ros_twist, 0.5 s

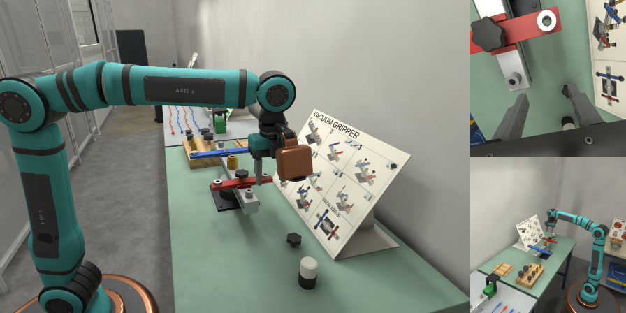R 545 -380 169, 0 1 -100, 91 -42 0, 55. Camera 89 -813 513, 56 72 -41, 78 -62 -2

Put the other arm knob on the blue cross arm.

twist: {linear: {x: 0.012, y: -0.124, z: -0.163}, angular: {x: -0.01, y: 0.00, z: 0.82}}
gripper: {position: 0.055}
